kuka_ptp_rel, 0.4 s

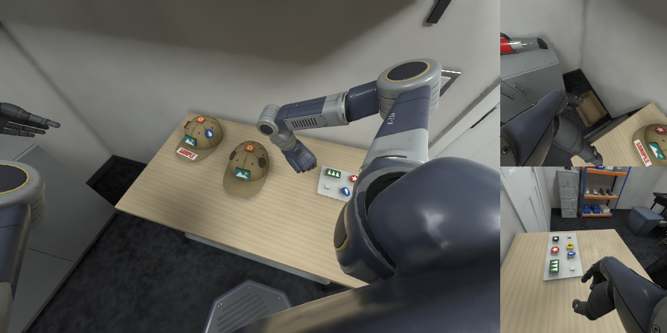R joints 51 92 -120 87 84 -97 -147, 401 -417 137, 23 -41 -88, -96 -24 -13, 22, tips 15 21 124, 15 73 126, 7 43 74, -10 40 66, -22 39 60. L joints 5 88 55 22 -32 -76 26, 759 269 316, 7 -64 -77, -79 -51 35, 96, tips 15 12 123, 21 -106 124, 4 -106 125, -13 -107 122, -28 -104 102. Torso joints 642. Base. Head -28 53. Camera 101 -36 695, 53 -28 -80, -47 -88 0

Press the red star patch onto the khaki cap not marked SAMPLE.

R: PTP_REL {A1 17.59, A2 -0.42, A3 -2.15, A4 5.99, A5 -3.53, A6 8.68, A7 -1.59}
R: GRIP(22.1)
L: PTP_REL {A1 0.07, A2 0.06, A3 -0.02, A4 -0.21, A5 -0.02, A6 0.08, A7 0.09}
